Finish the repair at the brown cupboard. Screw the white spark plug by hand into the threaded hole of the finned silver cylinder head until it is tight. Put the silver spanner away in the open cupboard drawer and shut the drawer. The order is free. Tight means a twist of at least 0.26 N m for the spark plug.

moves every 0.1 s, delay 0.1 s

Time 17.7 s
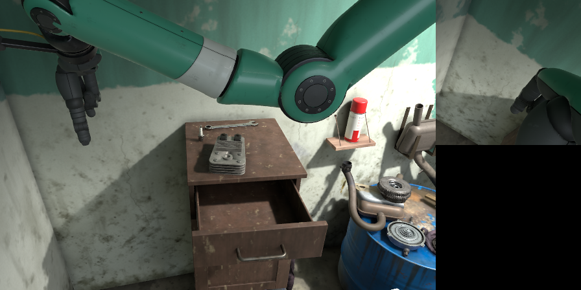C530 R437573402500600500477500597067t522497653i522613656m508555593

R524510530500501500500t500512500i500494499
R524510529t500511500i500489496
R524510529500501499500t500511495i500488491
R524509529t501511488i502488484
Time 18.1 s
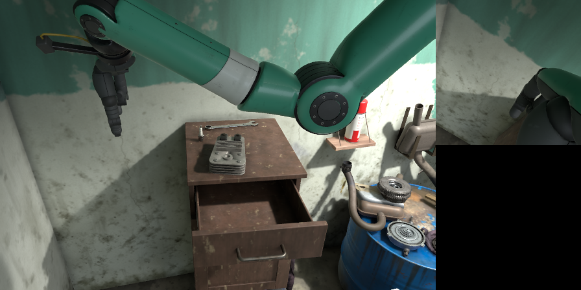C530 R448577415500600499478500597046t522511652i522601650m508555593

R524509529501501500500t502510485i503489485
R524509529501501500500t502506487i503490490
R524510529500501500500t501509491i501497496
R524510529t500506495i500498499
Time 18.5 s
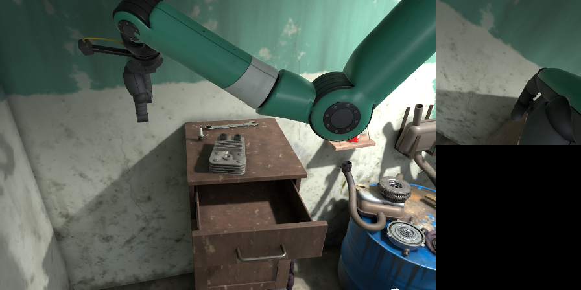C530 R458582429499600500479500598028t524523636i525589635m508555593

R524509529500501499500i500498500
R524508529
R524508528501501500500
R525509528
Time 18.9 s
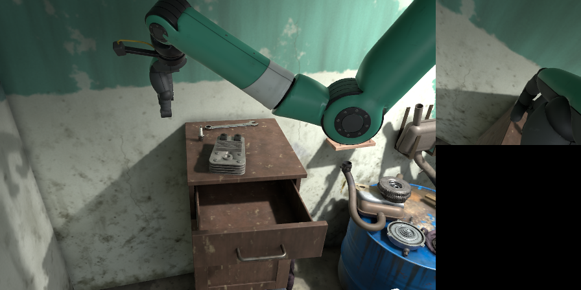C530 R469586441500600500480500598024t524527634i525587635m508555593

R524509529500501500500t501503499i501497499m500500498
R525510529t500502500i500500499m500499500
R524511528501501500500t500502499i500498499
R524512528501502500500t500501500i500501500m500500501
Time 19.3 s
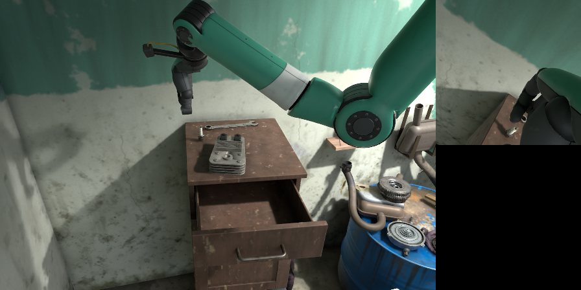C530 R481591456500600500482500598020t524529633i525585634m508554593

R523512528i500501501
R522513528
R522514527
R521515526500501500500
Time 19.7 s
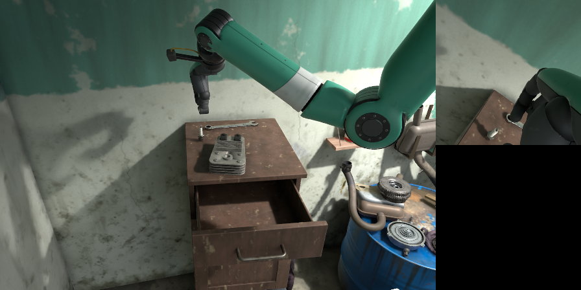C530 R490596467500600500482500598020t524530633i525586635m508554593

R520515526
R520516526501501500500
R520517525501501500500
R519518525
